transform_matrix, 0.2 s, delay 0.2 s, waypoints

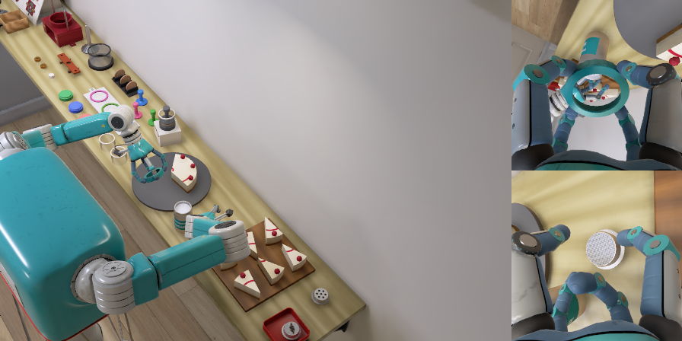R 525 -17 52, 59 35 -73, -63 -36 -69, 14, tips 0 -45 123, 37 0 123, 0 -18 79, -37 0 124. L 430 188 182, 13 -56 -82, 23 82 -52, 60, tips 0 36 123, 36 0 123, 0 -37 123, -37 0 123. Camera -253 -1000 1626, 48 50 -72, 76 -64 6
right matrix: 0.504 -0.629 0.592 0.525 -0.864 -0.362 0.350 -0.017 -0.006 -0.688 -0.725 0.052; gripper: 0.014; thumb: 0.000 -0.045 0.123; index: 0.037 0.000 0.123; middle: 0.000 -0.018 0.079; ring: -0.037 0.000 0.124
left matrix: -0.963 0.233 0.133 0.430 0.122 0.822 -0.556 0.188 -0.238 -0.520 -0.820 0.182; gripper: 0.060; thumb: 0.000 0.036 0.123; index: 0.036 0.000 0.123; middle: 0.000 -0.037 0.123; ring: -0.037 0.000 0.123

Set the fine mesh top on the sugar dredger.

right matrix: 0.503 -0.628 0.593 0.538 -0.864 -0.362 0.350 -0.010 -0.005 -0.688 -0.725 0.026; middle: 0.000 -0.017 0.080
left matrix: -0.965 0.226 0.132 0.430 0.117 0.824 -0.555 0.188 -0.235 -0.520 -0.821 0.181; gripper: 0.045; thumb: 0.000 0.017 0.117; index: 0.003 -0.006 0.108; middle: 0.000 -0.003 0.108; ring: -0.003 -0.006 0.108
